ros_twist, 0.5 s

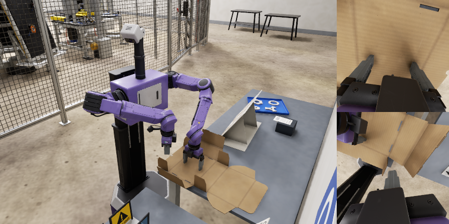R 439 -178 947, -7 6 -100, 63 -78 -9, 0. L 492 -16 795, 0 0 -100, -100 -8 0, 93. Base. Camera 1141 -919 1733, -60 64 -47, 73 68 0

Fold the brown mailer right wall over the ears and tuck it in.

right_twist: {linear: {x: -0.173, y: 0.026, z: -0.100}, angular: {x: 0.05, y: 0.06, z: 1.26}}
right_gripper: {position: 0.000}
left_twist: {linear: {x: 0.000, y: 0.000, z: 0.000}, angular: {x: 0.00, y: 0.00, z: 0.00}}
left_gripper: {position: 0.094}
cmd_vel: {linear: {x: 0.000, y: 0.000}, angular: {z: 0.000}}
